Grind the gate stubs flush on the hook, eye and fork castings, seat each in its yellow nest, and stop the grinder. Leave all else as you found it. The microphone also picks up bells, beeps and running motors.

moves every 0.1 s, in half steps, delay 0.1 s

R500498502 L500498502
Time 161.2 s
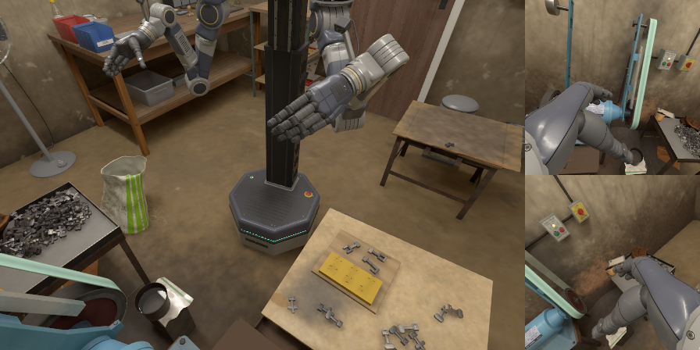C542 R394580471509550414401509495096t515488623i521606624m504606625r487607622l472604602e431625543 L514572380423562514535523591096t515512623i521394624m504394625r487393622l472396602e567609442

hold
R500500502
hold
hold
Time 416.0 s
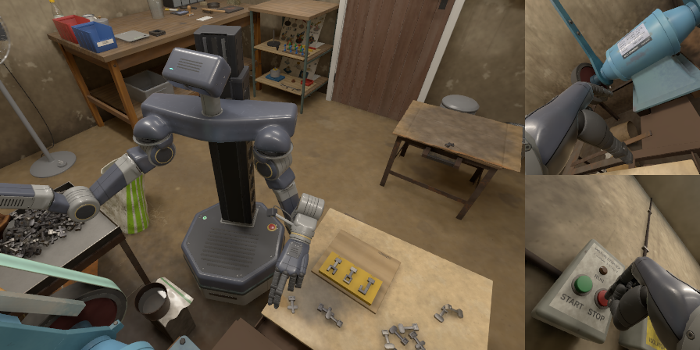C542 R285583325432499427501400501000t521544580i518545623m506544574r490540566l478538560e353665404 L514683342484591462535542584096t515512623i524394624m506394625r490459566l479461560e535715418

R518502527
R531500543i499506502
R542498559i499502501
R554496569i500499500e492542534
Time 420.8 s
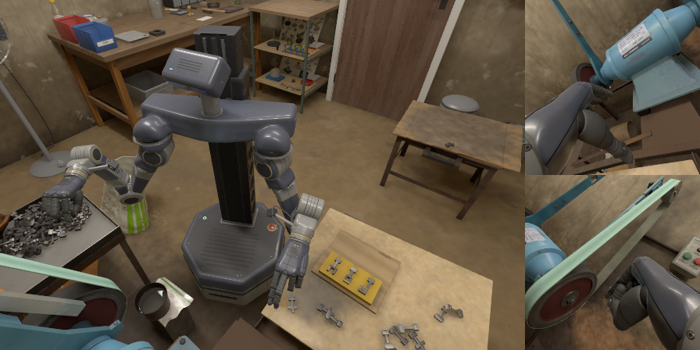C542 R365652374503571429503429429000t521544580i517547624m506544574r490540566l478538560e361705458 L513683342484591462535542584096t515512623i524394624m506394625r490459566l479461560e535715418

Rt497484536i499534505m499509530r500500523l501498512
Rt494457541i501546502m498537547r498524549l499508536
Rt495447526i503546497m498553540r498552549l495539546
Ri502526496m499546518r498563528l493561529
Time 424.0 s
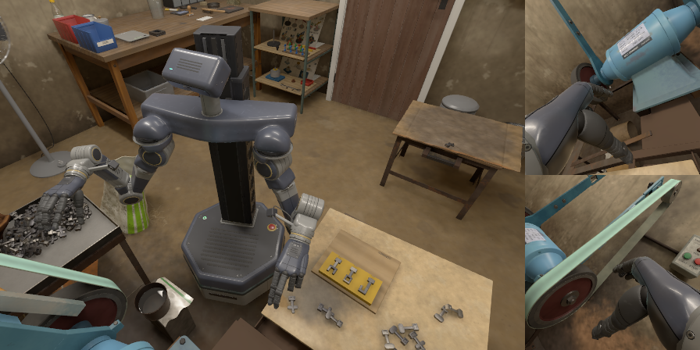C542 R365652374503571429503429429096t515487623i521606624m504606625r487607621l472603603e361705458 L513683342484591462535542584096t515512623i524394624m506394625r490459566l479461560e535715418

hold
hold
hold
hold
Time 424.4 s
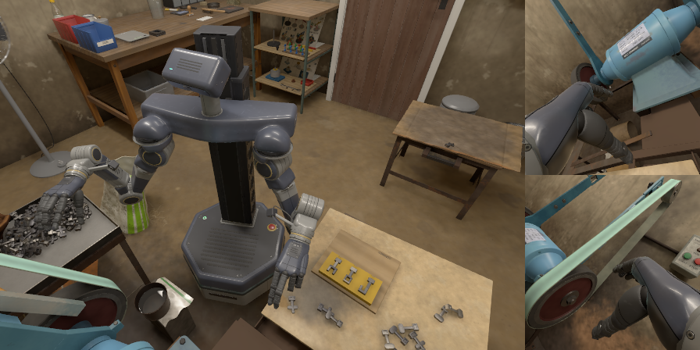C542 R365652374503571429503429429096t515487623i521606624m504606625r487607621l472603603e361705458 L513683342484591462535542584096t515512623i524394624m506394625r490459566l479461560e535715418

hold
hold
hold
hold
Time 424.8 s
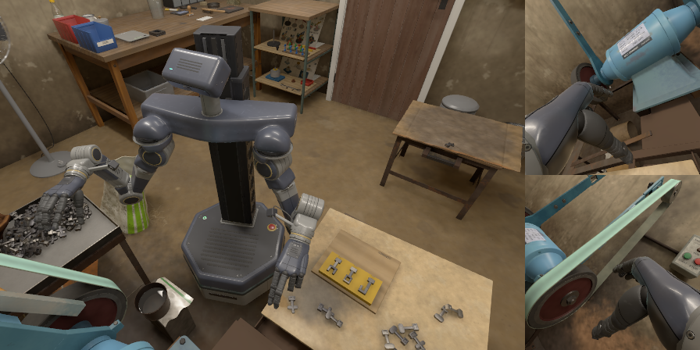C542 R365652374503571429503429429096t515487623i521606624m504606625r487607621l472603603e361705458 L513683342484591462535542584096t515512623i524394624m506394625r490459566l479461560e535715418

hold
hold
hold
hold
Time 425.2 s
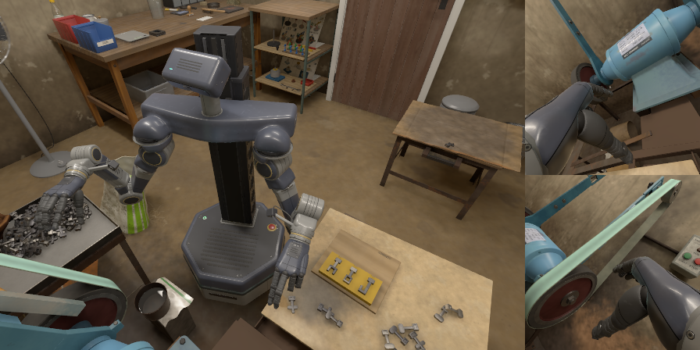C542 R365652374503571429503429429096t515487623i521606624m504606625r487607621l472603603e361705458 L513683342484591462535542584096t515512623i524394624m506394625r490459566l479461560e535715418

hold
hold
hold
hold
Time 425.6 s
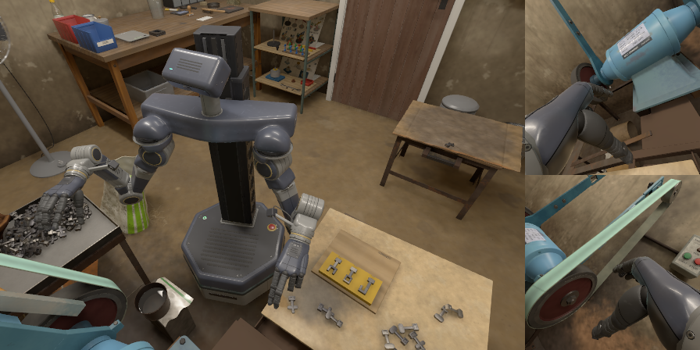C542 R365652374503571429503429429096t515487623i521606624m504606625r487607621l472603603e361705458 L513683342484591462535542584096t515512623i524394624m506394625r490459566l479461560e535715418

hold
hold
hold
hold
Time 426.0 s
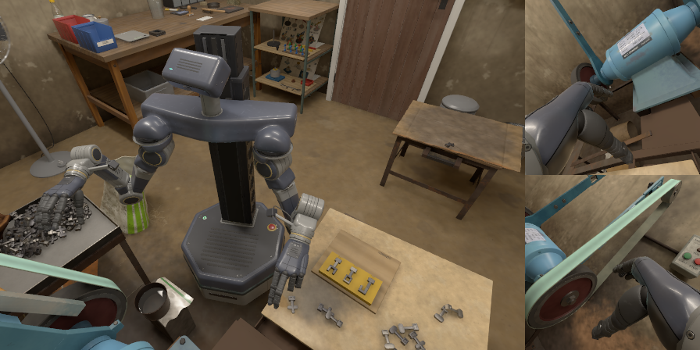C542 R365652374503571429503429429096t515487623i521606624m504606625r487607621l472603603e361705458 L513683342484591462535542584096t515512623i524394624m506394625r490459566l479461560e535715418

hold
hold
hold
hold
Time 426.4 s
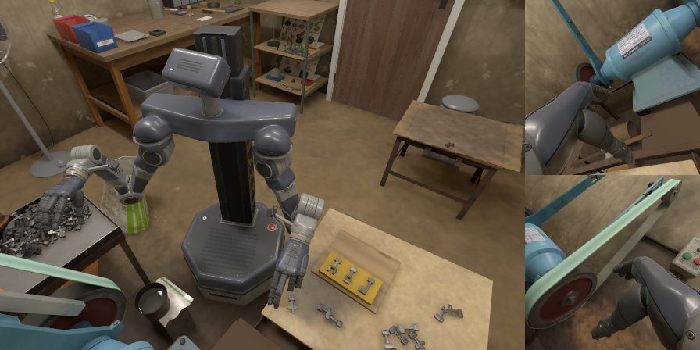C542 R365652374503571429503429429096t515487623i521606624m504606625r487607621l472603603e361705458 L513683342484591462535542584096t515512623i524394624m506394625r490459566l479461560e535715418

hold
hold
hold
hold
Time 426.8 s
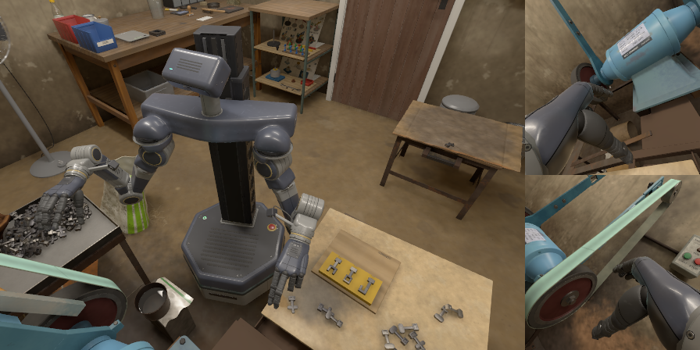C542 R365652374503571429503429429096t515487623i521606624m504606625r487607621l472603603e361705458 L513683342484591462535542584096t515512623i524394624m506394625r490459566l479461560e535715418

hold
hold
hold
hold
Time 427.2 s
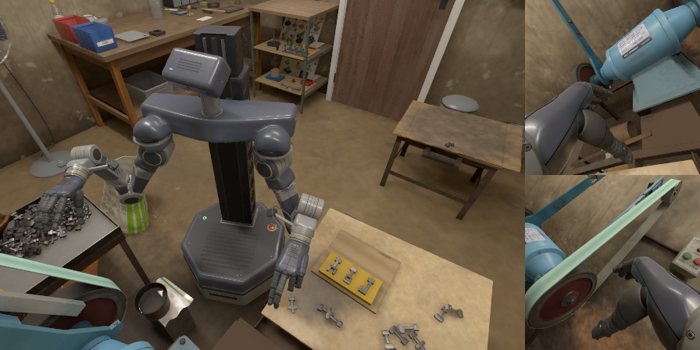C542 R365652374503571429503429429096t515487623i521606624m504606625r487607621l472603603e361705458 L513683342484591462535542584096t515512623i524394624m506394625r490459566l479461560e535715418

hold
hold
hold
hold
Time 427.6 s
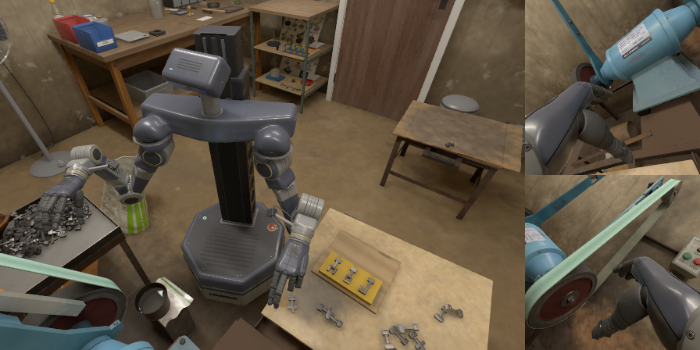C542 R365652374503571429503429429096t515487623i521606624m504606625r487607621l472603603e361705458 L513683342484591462535542584096t515512623i524394624m506394625r490459566l479461560e535715418

hold
hold
hold
hold
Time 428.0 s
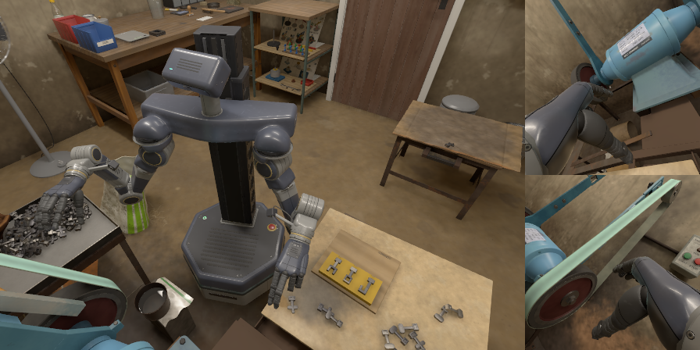C542 R365652374503571429503429429096t515487623i521606624m504606625r487607621l472603603e361705458 L513683342484591462535542584096t515512623i524394624m506394625r490459566l479461560e535715418

hold
hold
hold
hold
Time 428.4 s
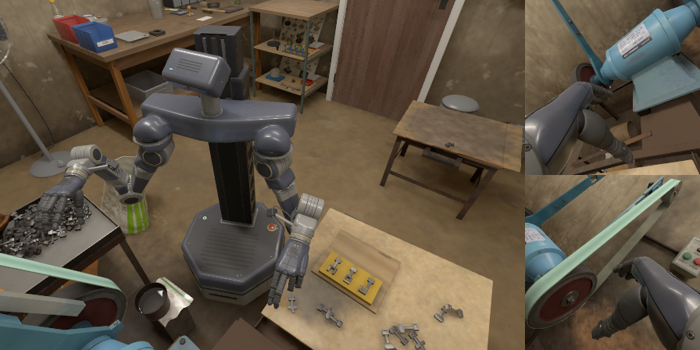C542 R365652374503571429503429429096t515487623i521606624m504606625r487607621l472603603e361705458 L513683342484591462535542584096t515512623i524394624m506394625r490459566l479461560e535715418

hold
hold
hold
hold
